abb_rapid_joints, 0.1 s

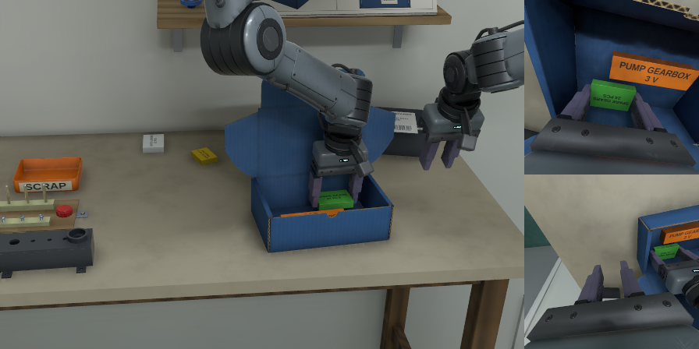R joints -51 19 -24 115 23 -41 9, 137 -200 151, 34 0 -94, -2 100 0, 32. L joints -11 -7 -50 65 34 -51 21, 223 -38 40, 17 1 -99, -2 100 0, 69. Torso joints 727. Base. Camera -969 351 746, 87 -18 -47, -19 -98 2
T_ROB_R: MoveAbsJ [-51.4,19.2,-24.2,115.3,22.7,-41.2,9.0], vmax, fine, tool0;
T_ROB_R: g_MoveTo 32.3;
T_ROB_L: MoveAbsJ [-11.4,-6.6,-50.0,65.0,33.8,-50.9,20.8], vmax, fine, tool0;
T_ROB_L: g_MoveTo 68.8;
Set_torso [726.9];
Set_base [0.0,0.0,0.0];

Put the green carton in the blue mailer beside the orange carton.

T_ROB_L: MoveAbsJ [-10.4,-8.1,-48.3,59.5,31.1,-47.3,22.6], vmax, fine, tool0;
T_ROB_L: g_MoveTo 83.8;
Set_base [-0.1,0.1,0.0];
